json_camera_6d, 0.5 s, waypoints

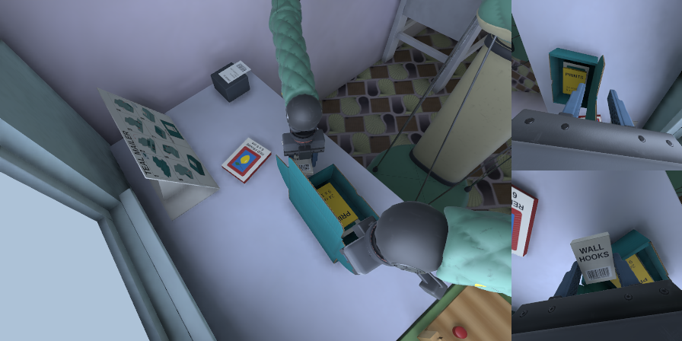R 143 -22 834, 13 57 81, 99 -11 -8, 54. L 206 157 542, 3 35 94, -87 46 -15, 40. Base. Camera 839, -12 -48 -87
{"right": {"position": [0.143, -0.022, 0.834], "rotation": [-0.037, -0.813, 0.582, 0.991, -0.105, -0.083], "gripper": 0.054}, "left": {"position": [0.206, 0.157, 0.542], "rotation": [0.484, 0.814, -0.320, -0.875, 0.463, -0.145], "gripper": 0.040}, "base": [0.000, 0.000, 0.000]}

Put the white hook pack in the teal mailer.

{"right": {"position": [0.227, 0.077, 0.773], "rotation": [-0.436, -0.695, 0.571, 0.883, -0.452, 0.123], "gripper": 0.051}, "left": {"position": [0.206, 0.157, 0.541], "rotation": [0.484, 0.814, -0.321, -0.875, 0.462, -0.147], "gripper": 0.040}, "base": [0.000, 0.000, 0.000]}
